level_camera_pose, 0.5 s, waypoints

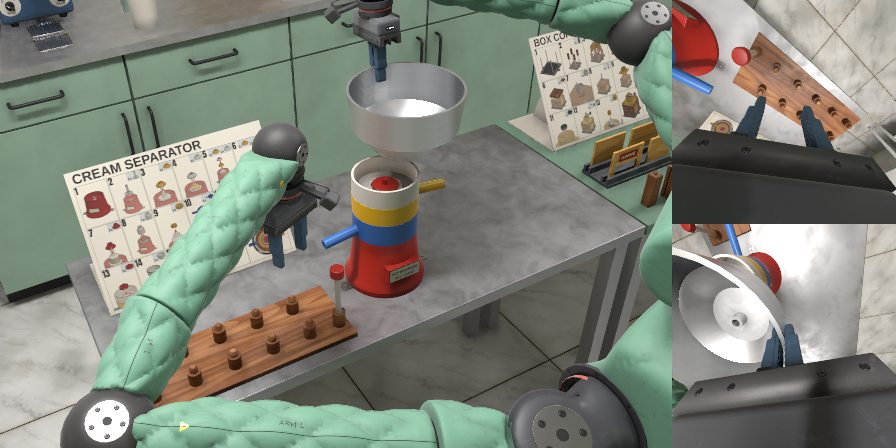R 64 649 1352, 5 99 -10, -44 11 89, 5. L -108 815 1004, 0 100 0, -61 0 -79, 50. Base. Camera 1046, -2 60 80, 100 3 0
R516662588505599490456511589005 L473704501500600500439500421050 B500500500

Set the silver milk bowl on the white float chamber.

R510669579504599488471513595000 L473704501500600500440500420050
